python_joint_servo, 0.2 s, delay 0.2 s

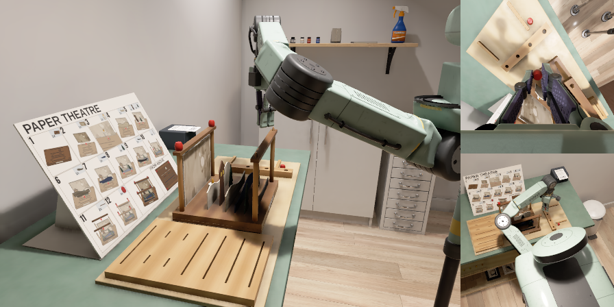R joints -34 111 68 102 64 105 55, 638 -166 1013, 1 0 -100, -77 64 -1, 16. Torso joints 590. Base. Camera 466 799 1229, 26 -92 -31, -96 -27 0
arm.servo_j([-0.596, 1.937, 1.194, 1.778, 1.124, 1.831, 0.956])
arm.gripper.move(0.016)
torso.move(0.590)
base.move(0.000, 0.000, 0.000)

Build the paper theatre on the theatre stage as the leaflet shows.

arm.servo_j([-0.760, 1.940, 1.069, 1.872, 1.039, 1.901, 0.970])
arm.gripper.move(0.010)
